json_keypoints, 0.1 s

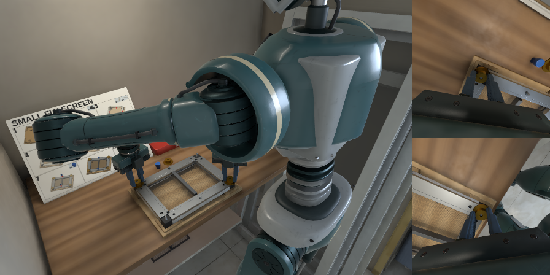R 233 4 877, 0 0 -100, -85 -53 0, 24. L 457 231 876, 0 0 -100, 6 -100 0, 24. Base. Camera -208 524 1479, 61 -58 -54, -71 -71 -4
{"right": {"points": [232.2, 4.2, 996.9, 251.3, 15.7, 877.0, 214.0, -7.7, 876.9]}, "left": {"points": [458.0, 230.9, 996.4, 458.7, 208.9, 876.4, 456.1, 252.9, 876.4]}, "base": [0.0, 0.0, 0.000]}

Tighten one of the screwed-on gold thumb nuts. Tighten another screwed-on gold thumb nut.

{"right": {"points": [231.5, 4.1, 996.9, 249.6, 5.6, 876.9, 214.0, 2.0, 876.8]}, "left": {"points": [457.9, 230.8, 996.4, 458.4, 213.0, 876.4, 456.4, 248.8, 876.4]}}
